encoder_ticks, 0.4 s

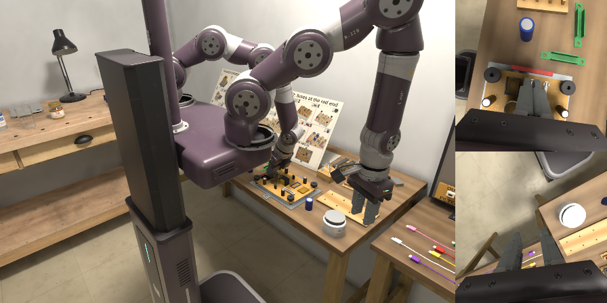R joints 52 51 -5 136 -38 -1 5, 238 -416 157, 1 1 -100, 32 95 1, 33. L joints -42 59 39 67 -33 37 -18, 349 24 35, 0 44 -90, 100 -1 0, 5. Torso joints 821. Base. Camera -385 -696 678, 52 71 -47, 79 -61 -5
2644,2623,1990,3592,1611,2036,2101,33,1569,2718,2494,2815,1674,2468,1843,5,821,0,0,2048

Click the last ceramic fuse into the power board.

2644,2626,1980,3599,1606,2036,2106,33,1571,2712,2497,2821,1675,2460,1840,0,820,0,0,2048
